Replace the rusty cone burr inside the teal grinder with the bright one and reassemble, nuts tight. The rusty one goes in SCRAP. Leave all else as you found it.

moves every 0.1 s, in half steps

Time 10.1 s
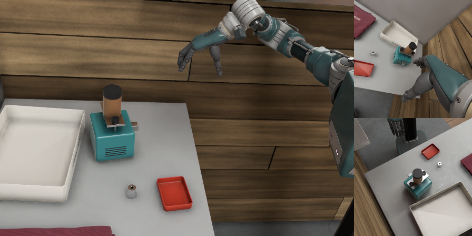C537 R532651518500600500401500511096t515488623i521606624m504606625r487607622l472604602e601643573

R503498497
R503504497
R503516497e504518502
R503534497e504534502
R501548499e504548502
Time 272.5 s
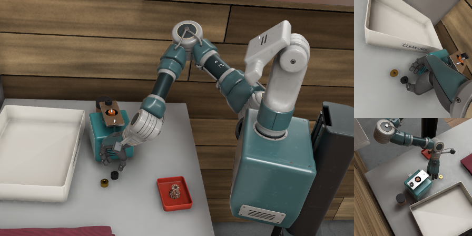C537 R471725486500600500417500556036t515521624i524572626m506572626r490541566l478539559e523641540

hold
R500502497
R501500499
hold
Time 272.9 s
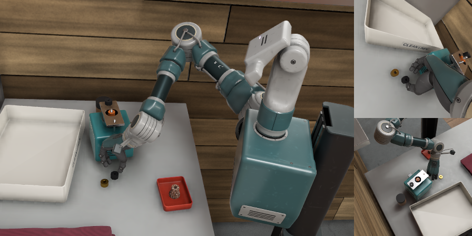C537 R471726486500600500417500556036t515521624i524572626m506572626r490541566l478539559e523642540

hold
R502502496
R502508496
R503518494
R503528497
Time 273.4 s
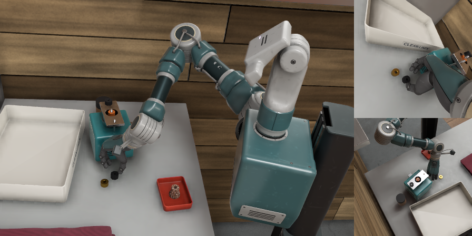C537 R471728485500600500417500556036t515521624i524572626m506572626r490541566l478539559e522642540

R503530497
R501526499t500503500i500496500m500496500
R503516497t500505500i500494500m500494500
R503508497t500505500i500494500
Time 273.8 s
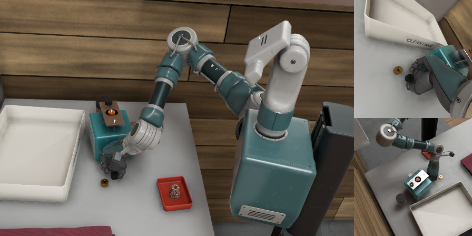C537 R471733485500600500417500556031t515524624i524569626m506569626r490541566l478539559e520646539

R500502497t500504500i500494500m500494500
Rt500504500i500494500m500494500
Rt500504500i500494500m500494500
Rt500499500i499498499m500494499
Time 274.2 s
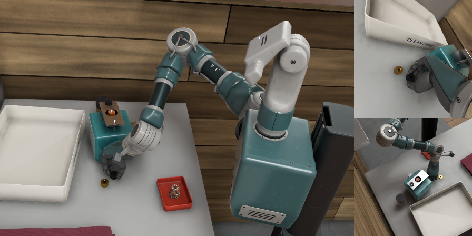C537 R471733485500600500417500556020t515527624i524563626m506562626r490541566l478539559e520646539

Ri499499499m500494499
Rt501509498i499494498m500497498r500500499l501500499
Rt502519495i499491498m500495497r500500497l501500497
Rt501517496i499493498m500497498
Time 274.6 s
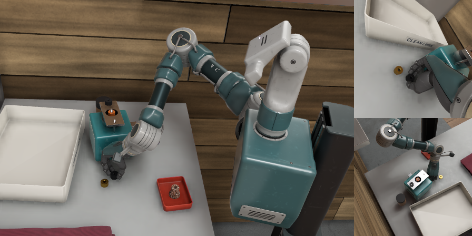C537 R471733485500600500417500556018t515527624i524561625m506560625r490541565l479539558e520646539

Rt501516496i498491498m500495498r500500497l501500497
Rt501516495i498490497m500493497r500500497l501500498
Rl500500498
Rr500500497l500500498
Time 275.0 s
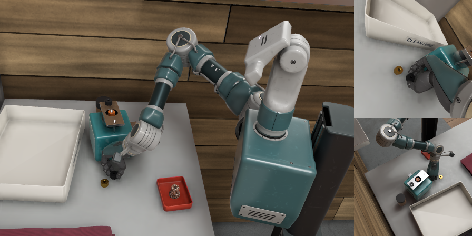C537 R471733485500600500417500556017t515529624i524561626m506560625r490540562l479539555e520646539

Rl500500498
R500500497r500500497l500501498
hold
hold
Rt502516496r499501498l500501499
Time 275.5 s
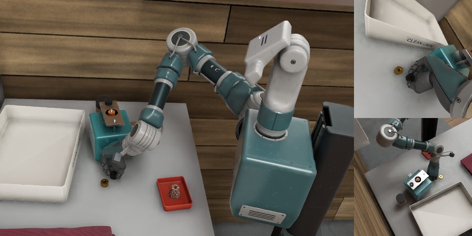C537 R471733485500600500417500556017t515528624i524561626m506560625r491540558l479540553e520646539

hold
hold
R501498499r500502499l500501499
R501492499
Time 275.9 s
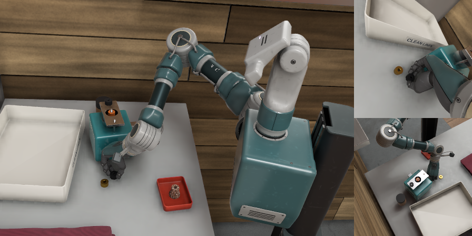C537 R471733485500600500417500556017t515528624i524561626m506560625r490542556l478542551e520646539

R501478499
R501460499
R501436499500498500500
R500420500
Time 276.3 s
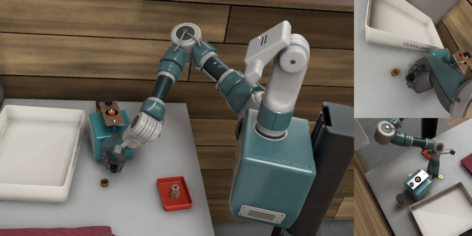C537 R471724485500600500417500555017t515528624i524561626m506560625r490543556l478542551e523642540

R498406507500492500500
R498400516500486500500e560450526
R498396530499478501500e581458536
R496396540499472501500
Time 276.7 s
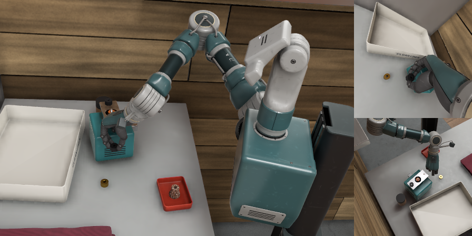C537 R471704490500600499411501546017t515528624i524561626m506560625r490543556l478542551e534633545

R495402547499466501500i498489496m500494497
R495410549501464501500
R495432549501462501500
R495452549501464501500
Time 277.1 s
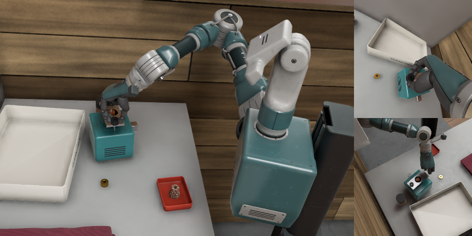C537 R470689499500600500403500526017t515528624i524561625m506560625r490543556l478542551e552633553

R496476545501466501500t503519494
R498492538500472503500t503520494i498488496m499493498
R498508527500480500500t503522493i498487495m499492497
R500516517500486500500
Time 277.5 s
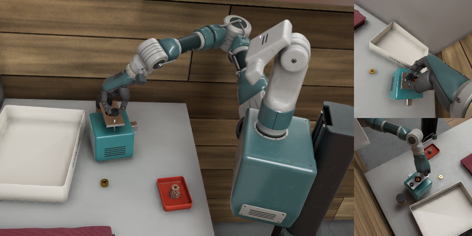C537 R469687508500600499400500506017t515529624i525561625m506560625r490543556l478542551e561638556

R501518507i497487495
R501516501t504523492
R501510499i497487495
R500506497
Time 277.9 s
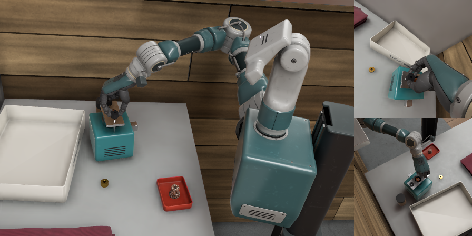C537 R469690509500600500400500504016t516529624i524561625m506560625r490543556l478542551e561640557

hold
R503500497500498500500
hold
hold
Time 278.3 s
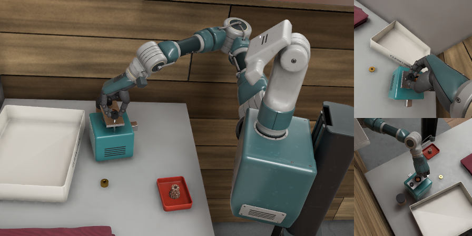C537 R469690509500600499400500503016t516529624i524561625m506560625r490543556l478542551e562640557

Rt502522493i497485495
hold
hold
R500502497
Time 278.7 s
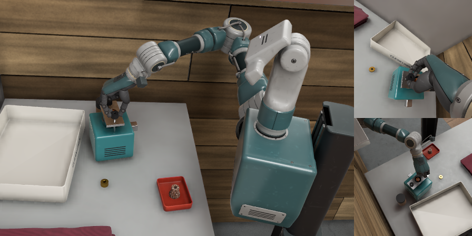C537 R469690509500600499400500503017t515529624i524561626m506560625r490543556l478542551e562640557

R500504497
R503510497
R503514497
R503518497
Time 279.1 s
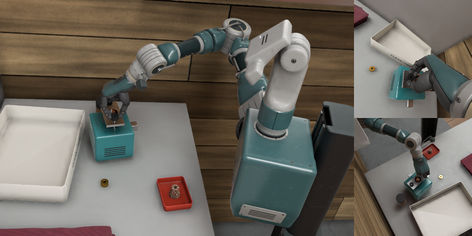C537 R469692509500600499400500503017t515529624i524561626m506560625r490543556l478542551e561641557

R500516497e499498499
R503510497
R501502499
R501500499
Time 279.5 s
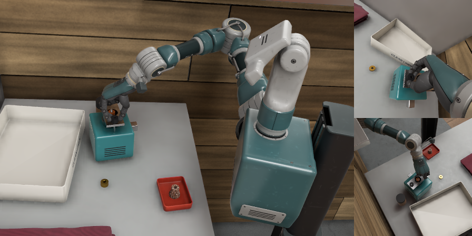C537 R469695509500600499400500503017t515529624i524561626m506560625r490543556l478542551e561641557

hold
hold
R501500499501542499500t503521493m500493497e480508500
R504500499501582499500t502519494i497486495m500494498e449504490
R504502499503608497500t502518495i497486495
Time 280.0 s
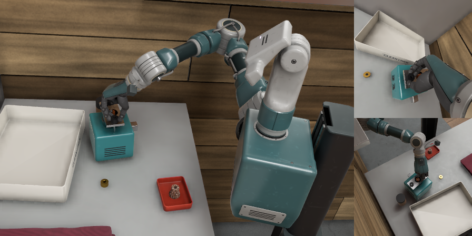C537 R469695509500600499407500537017t515529624i524561626m506560626r490543556l478542551e557641556

R504502499503614497500
R504502499502618496500t502517495i497487495e398456451
R504502499501618499500m500495498e401456442
R504502499503618497500
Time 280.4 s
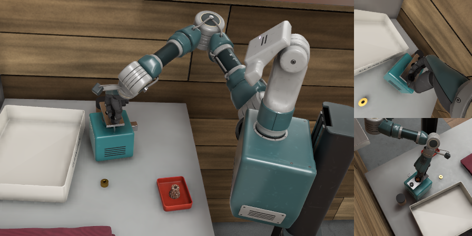C537 R469694508499600499462500592017t515528624i523561625m506560626r490543556l478542551e538634547

R504502499502618496500e418464437
R504502499500618497500e431462436
R504502499500618497500e444458435
R503502497500618497500
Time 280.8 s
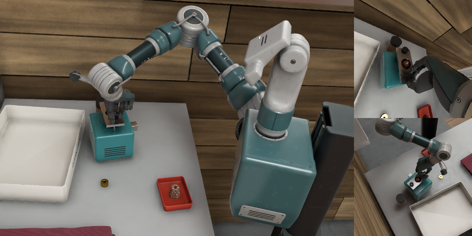C537 R469694508499600500540501592017t514528624i523560625m506560625r490543556l478542551e523626535

R502502496500618497500e460502464
R500502497501618499500
R500500497501618499500
R500502497500618500500
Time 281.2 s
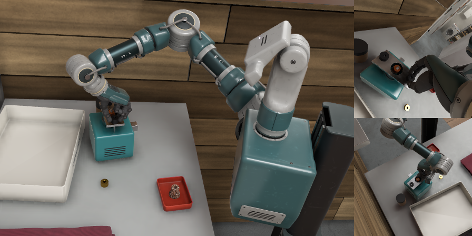C537 R470694508500600501590500544017t513528624i523561625m506560626r490543556l478542551e517628530

R499500496499618499500e502522514
R497500497500618500500
R497500497500618500500t505517495
R497500497500620500500
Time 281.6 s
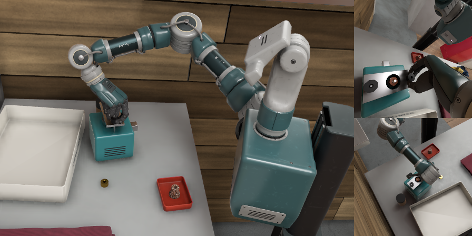C537 R470695508501600501590500457017t514529624i523561625m506561626r490543556l478542551e520631534

R496500498499620501500
R497500500500618503500
R497498500500618503500e588520563
R497498500500618500500e595528562
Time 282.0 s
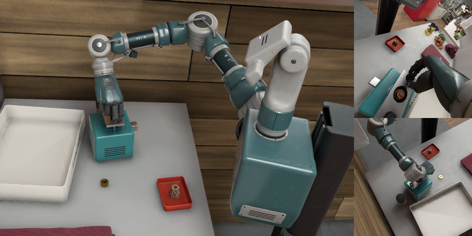C537 R469695508501600501541501409017t515529624i523562626m506561626r490543556l478542551e533634545

R496498501499620501500t502513497i498488496m500495498
R497498500500620503500t501506499i499495499m500498500e599524546
R497498500500616503500t499500500i500501500m500501500
R497498500500582503500t499499500
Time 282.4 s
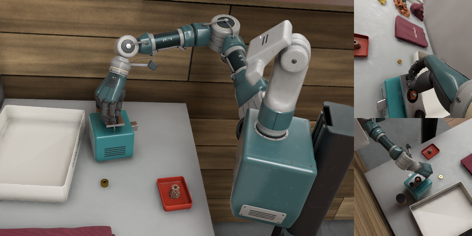C537 R469695508501600500455501411020t516528624i524564626m506562626r490543556l478542551e552638554

R499498499500536503500t499498500i500501500m500502500e529512511
R500498497500472503500t500498500i500501500m500502500
R503498497500422500500t500496500i500504500m500505500
R503498494499392501500i500505499m500507499r500498503l500499501
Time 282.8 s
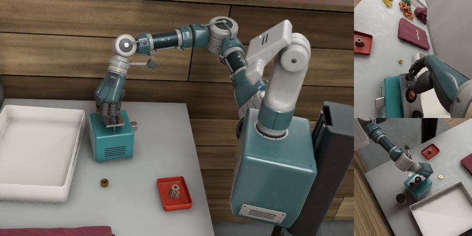C537 R469695508501600501479501402027t515525624i524567626m506565626r490543556l478542551e551639554

R503498494499384501500t500499500i500504499r500498506l501498505
R506498494499382501500i500502500r500499504l500498504
R506498497501382501500r500500503l501499506e408494450
R506498497501382501500i500499500m501500500r500500502
